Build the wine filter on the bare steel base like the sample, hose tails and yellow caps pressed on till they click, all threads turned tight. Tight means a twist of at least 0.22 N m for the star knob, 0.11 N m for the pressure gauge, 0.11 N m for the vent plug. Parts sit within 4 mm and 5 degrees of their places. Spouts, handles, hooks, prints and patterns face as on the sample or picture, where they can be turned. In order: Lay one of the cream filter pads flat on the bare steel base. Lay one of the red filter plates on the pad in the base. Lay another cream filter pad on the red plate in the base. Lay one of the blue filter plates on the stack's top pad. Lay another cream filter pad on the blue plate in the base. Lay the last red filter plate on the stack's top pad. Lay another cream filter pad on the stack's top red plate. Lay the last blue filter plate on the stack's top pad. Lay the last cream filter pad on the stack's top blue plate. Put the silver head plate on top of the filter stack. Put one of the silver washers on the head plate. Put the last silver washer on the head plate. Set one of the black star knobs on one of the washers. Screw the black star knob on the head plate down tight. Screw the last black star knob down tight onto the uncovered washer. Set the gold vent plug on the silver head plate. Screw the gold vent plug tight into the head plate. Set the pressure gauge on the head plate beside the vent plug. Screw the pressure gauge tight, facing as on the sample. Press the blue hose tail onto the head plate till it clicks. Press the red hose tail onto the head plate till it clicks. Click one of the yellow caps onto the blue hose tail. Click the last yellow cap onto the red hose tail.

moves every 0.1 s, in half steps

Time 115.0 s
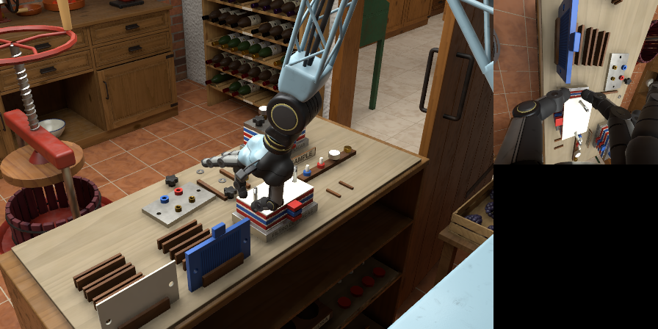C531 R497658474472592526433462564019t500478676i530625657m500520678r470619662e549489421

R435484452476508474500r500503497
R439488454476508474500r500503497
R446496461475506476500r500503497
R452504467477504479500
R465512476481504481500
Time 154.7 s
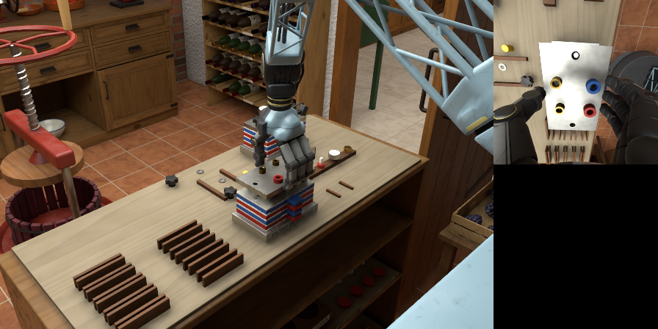C531 R517664514499600500568500426103t500433676i530559678m500559678r470559678e526515432

R500502500
hold
hold
hold
hold
R500508498
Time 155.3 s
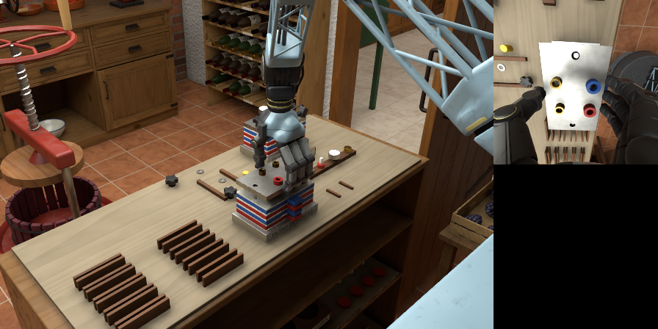C531 R516665514499600500568500426103t500433676i530559678m500559678r470559678e526515433

R500522498502500500500t500540497i500479499e501512512
R500524498r500478499
R502516500
R502504498
R500498500
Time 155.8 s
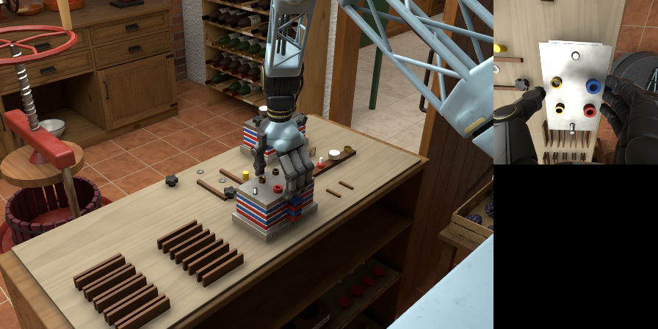C531 R517671514500600501568501427103t500433676i530559678m500559678r470559678e526518435

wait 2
R502500500t500531499i500484499m500483499r500483499
R502500500500502500500t500510501i500495500m500494500r500494500
Rt500499500i500501500m500501500r500501500
hold
R500498498500502500500i500501500m500501500r500501500
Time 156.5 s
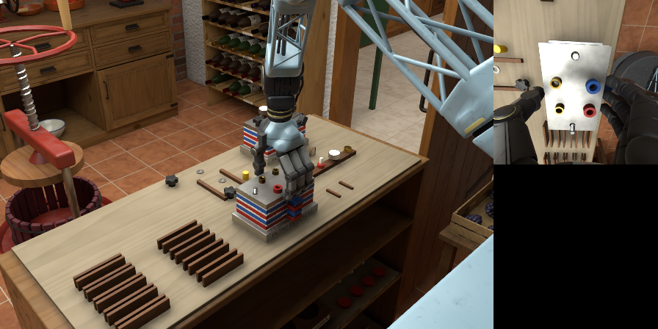C531 R517671514499600501567501426108t500430676i530561678m500561678r470561678e526518435

Rt500500501i500501500m500501500r500501500
R500486500t500498500i500503500m500503500r500503500
R500472500t500496500i500507500m500507500r500507500
R500456500t500495499i500509500m500509500r500509500
R500450498t500497500i500508500m500508500
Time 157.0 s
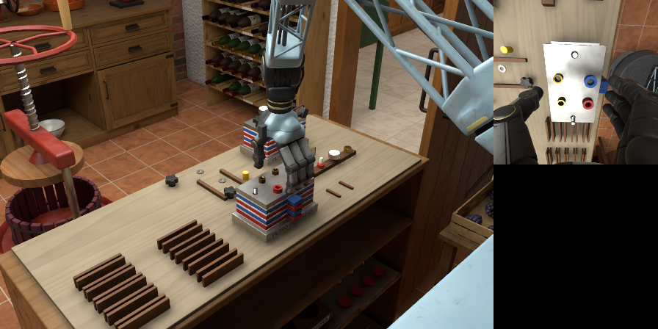C531 R517665514499600501567501425117t500427676i530567678m500567678r470567678e526515433

R498456498r500504500
R498470498
R500484500t500501500
hold
hold
hold
